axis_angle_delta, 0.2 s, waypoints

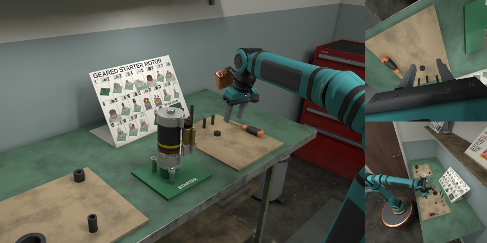R 492 -254 153, 19 -5 -98, 34 94 1, 52. Base. Camera 8 739 654, 52 -73 -44, -80 -59 4

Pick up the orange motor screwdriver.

position: -1.7 -9.9 -4.3; rotation: -0.33 -0.69 0.64 7.6
base: 0.0 0.0 0.0
